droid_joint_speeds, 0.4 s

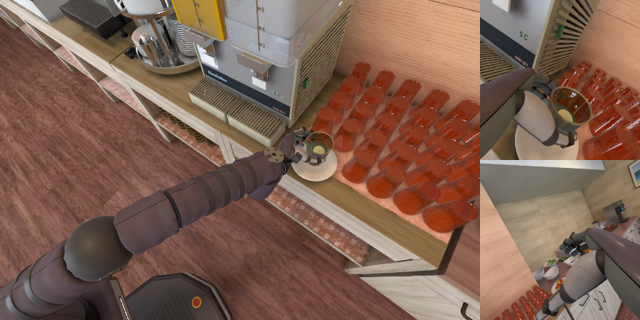R joints 21 -51 16 128 21 10 34, 409 -300 537, 85 44 -28, 52 -77 37, 114, tips 15 -24 137, 21 109 141, 4 109 141, -13 110 136, -28 111 118. L joints -24 66 -37 57 104 -14 -13, 913 125 98, 78 -38 -51, -44 -90 -1, 64, tips 15 -3 140, 21 -83 141, 4 -81 141, -13 -78 136, -27 -78 121. Torso joints 426. Camera 568 -71 735, 18 44 -88, 81 -58 -12

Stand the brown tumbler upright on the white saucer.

[0.00, 0.00, 0.00, 0.00, 0.00, 0.00, 0.00, 0.00, 0.000, 0.000, 0.000, 0.000, 0.000, 0.000, 0.000, 0.000, 0.000, 0.000, 0.000, 0.000, 0.000, 0.000, 0.000, -0.01, 0.07, -0.05, -0.02, -0.05, 0.01, 0.12, 0.57, 0.000, 0.000, 0.000, 0.000, 0.000, 0.000, 0.000, 0.000, 0.000, 0.000, 0.000, 0.000, 0.000, 0.000, 0.000, 0.000]
